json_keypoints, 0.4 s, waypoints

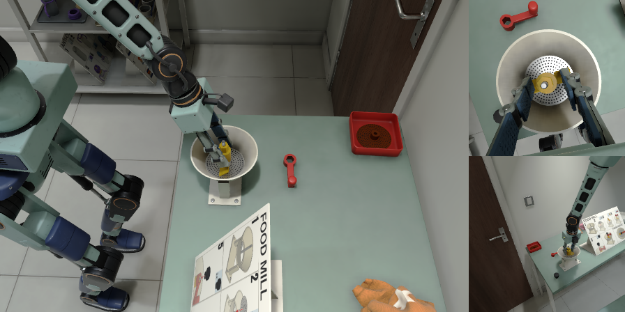R 498 13 128, 34 0 -94, 1 -100 1, 46. Camera 614 -530 888, -9 57 -82, 99 14 -2
{"arm": {"points": [457.0, 13.4, 240.4, 497.6, 46.0, 127.4, 498.3, -19.7, 127.8]}}

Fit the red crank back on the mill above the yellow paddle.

{"arm": {"points": [457.0, 13.5, 245.9, 497.6, 46.1, 132.9, 498.2, -19.7, 133.3]}}
